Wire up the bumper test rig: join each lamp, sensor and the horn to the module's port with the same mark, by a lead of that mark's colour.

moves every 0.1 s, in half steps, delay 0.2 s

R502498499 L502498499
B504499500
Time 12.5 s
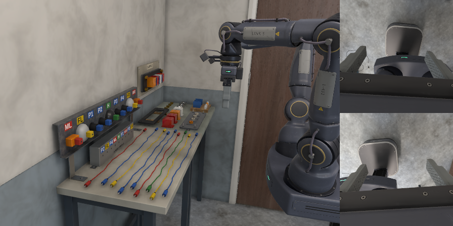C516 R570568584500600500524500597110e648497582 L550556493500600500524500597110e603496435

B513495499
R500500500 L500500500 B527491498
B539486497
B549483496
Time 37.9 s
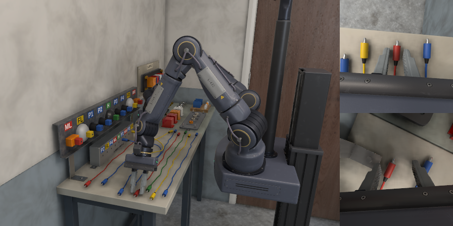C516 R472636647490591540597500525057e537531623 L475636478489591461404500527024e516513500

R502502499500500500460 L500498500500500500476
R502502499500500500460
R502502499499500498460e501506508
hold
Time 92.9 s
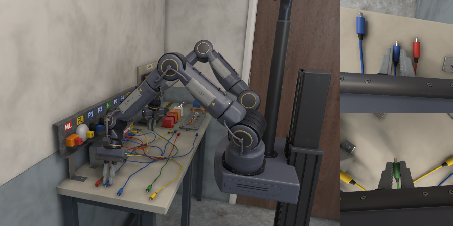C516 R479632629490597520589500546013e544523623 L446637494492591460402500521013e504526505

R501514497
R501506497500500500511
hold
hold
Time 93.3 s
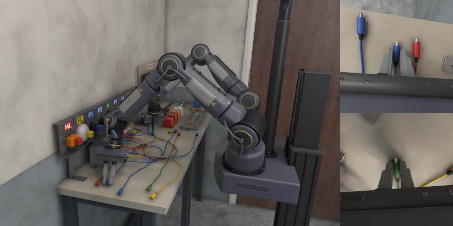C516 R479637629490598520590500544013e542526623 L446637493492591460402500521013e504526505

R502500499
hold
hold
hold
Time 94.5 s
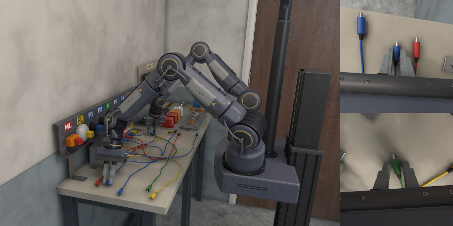C516 R479636628483593534590500544024e539522614 L446637493492591460402500521013e504526505

hold
hold
R503498501500484500500
R501500502500470500500
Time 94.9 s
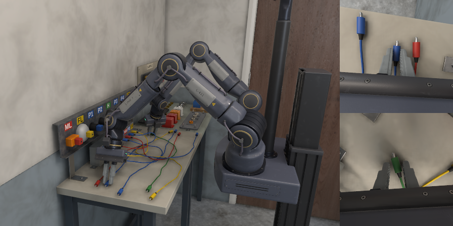C516 R479637628482591537590500544024e539522612 L446637494492591460402500521013e504527505

R502500504500466500500
R501500502500472500500
R501498502500484500500
hold
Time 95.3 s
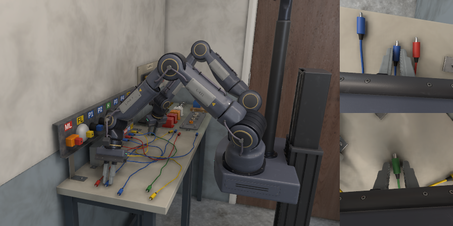C516 R479637629475591532578500562024e541521615 L446637493492591460402500521013e504526505

hold
R502500499500500500476
hold
hold
hold
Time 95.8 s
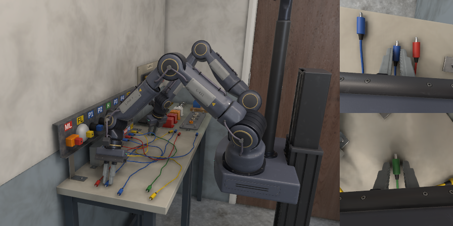C516 R479637628474591531577500564018e542521615 L446637493492591460402500521013e504527505

hold
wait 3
R502486499
R503470497500498500500
R502444486500488500500
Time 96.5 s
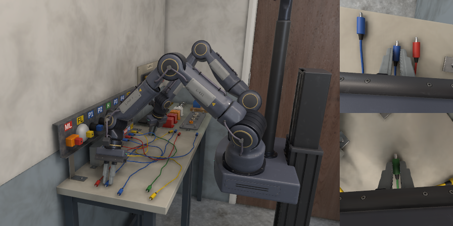C516 R479636629474591531577500564012e542520616 L446637493492591460402500521013e504527505

R502428471500476500500
R498422451500466500500
R491432432500462500500
R482448411500462500500
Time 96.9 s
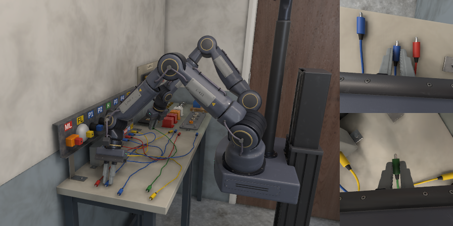C516 R479623623470591527566500575012e551513617 L446637493492591460402500521013e504526505

R478464396498462501500
R474486389500468500500
R472502388500474500500e461514471
R471516386500480500500e449522464
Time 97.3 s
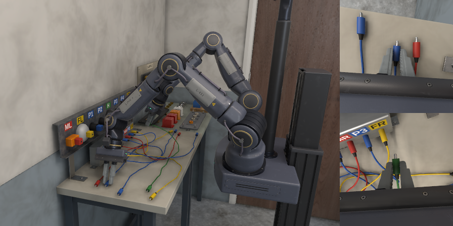C516 R475615603464591518545500589013e552511613 L446637493492591460402500521013e504527505

R472524392498486501500
R468532398498488501500
R460536406500488500500
R446536432500488500500
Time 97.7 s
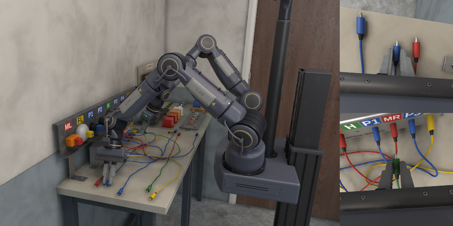C516 R468620580462592514534500594013e541516604 L446637493492591460402500521013e504526506

R437532462499490503500
R447524489499494503500
R463514501
R483504506
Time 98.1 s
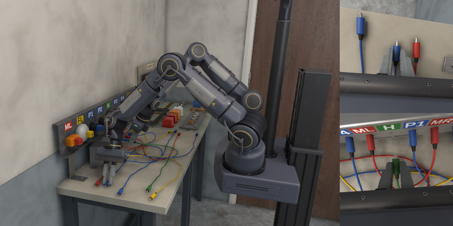C516 R456627571461591511527500596013e531525598 L446637493492591460402500521013e504526506

hold
hold
hold
hold
R491498504
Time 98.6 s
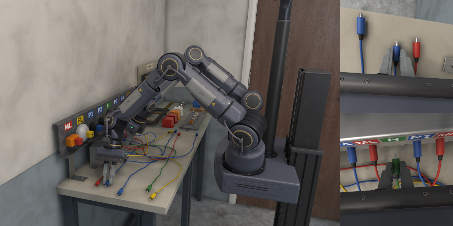C516 R454628571461591511527500596013e530527598 L446637493492591460402500521013e504526505

R481498506
R479498507
R483498506500498500500
R483496506
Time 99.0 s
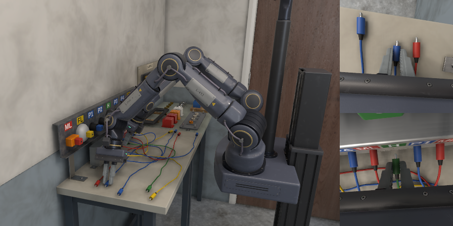C516 R450628572461591511527500596013e528529598 L446637493492591460402500521013e504526505

R483498506
R481498506
R476498506
R476498506
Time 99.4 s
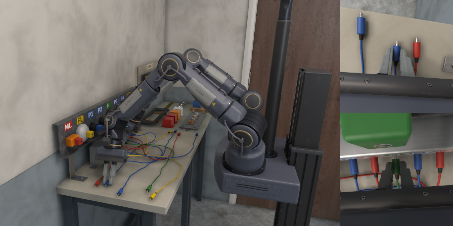C516 R448628573462592511526500596013e527531599 L446637493492591460402500521013e504526506

hold
R496498502
R504498500
R506498499
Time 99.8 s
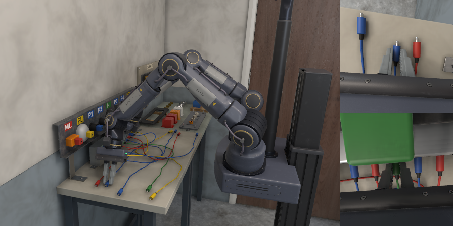C516 R447628573462592511526500596013e527532599 L446637493492591460402500521013e504527506

R506498499
hold
hold
R506498499500500500511
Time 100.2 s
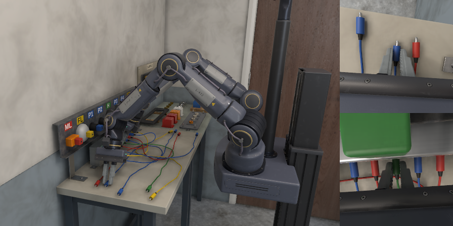C516 R447628573460591511526500597013e527531599 L446637493492591460402500521013e504526505

hold
hold
hold
hold
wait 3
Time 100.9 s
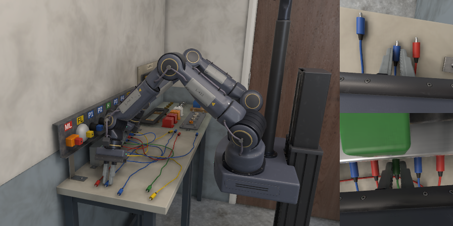C516 R447628573460591511526500597024e527531599 L446637493492591460402500521013e504526505

hold
hold
R502498499 L503492501
Re496508506 L503478501501502502500
R505492498 L502458504501508502500
